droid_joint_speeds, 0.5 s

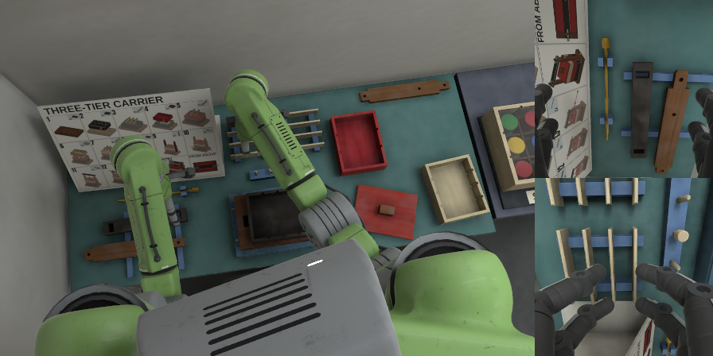R joints -23 7 38 57 46 -128 -111, 511 -10 103, -1 0 -100, -100 0 1, 26, tips 18 -24 147, 18 19 147, -18 19 147, -18 -18 147. L joints 2 -34 60 86 60 -147 58, 391 210 145, 0 0 -100, -100 0 0, 126, tips 18 74 147, 18 -74 147, -18 -74 147, -18 74 147. Torso joints 802. Base. Camera 94 4 1235, 26 -3 -96, -15 -99 -1

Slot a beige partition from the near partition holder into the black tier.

[0.04, 0.44, -0.36, -0.32, -0.22, 0.38, -0.27, 0.96, 0.000, 0.010, -0.005, 0.000, -0.012, -0.005, 0.000, -0.013, -0.006, 0.000, 0.013, -0.005, 0.00, -0.01, 0.00, 0.01, 0.00, 0.00, 0.00, 0.00, 0.000, 0.000, 0.000, 0.000, 0.000, 0.000, 0.000, 0.000, 0.000, 0.000, 0.000, 0.000, 0.000, 0.000, 0.000, 0.000]
